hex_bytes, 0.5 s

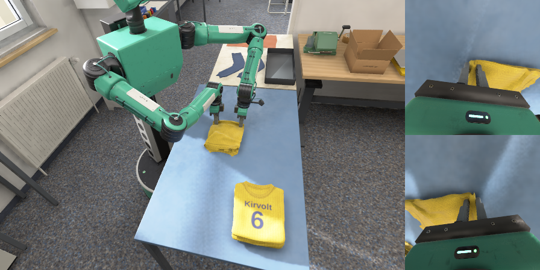R 10 890 958, 2 99 -13, 23 12 97, 17. L 146 891 925, -8 99 -11, -23 -13 -96, 17. Base. Camera 910, -6 72 69, 100 8 0

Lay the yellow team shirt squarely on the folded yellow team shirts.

8027C380180880B7FCF057FE830801802804803EF7800800800
